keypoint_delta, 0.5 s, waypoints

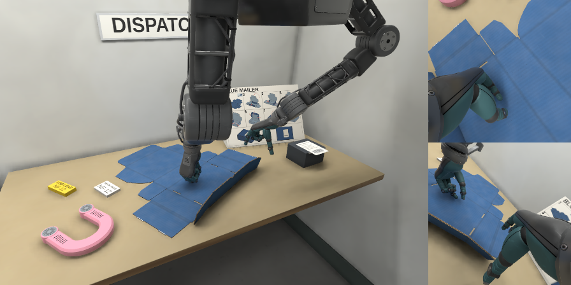R 177 463 926, -4 100 4, -80 -5 60, 71, tips 15 -12 123, 15 105 123, 6 43 74, -10 40 66. L -71 555 860, 35 80 49, 49 -60 63, 10, tips 15 -27 124, 16 -62 124, 6 -43 75, -10 -40 67. Base. Camera 577, 0 43 90, 100 0 0

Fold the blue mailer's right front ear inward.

R491550515491498508511501490t500508501i500490502m500500501r500500500 L504512496511489511493511487t499501501i496462501m500499500r500500500 B500500500
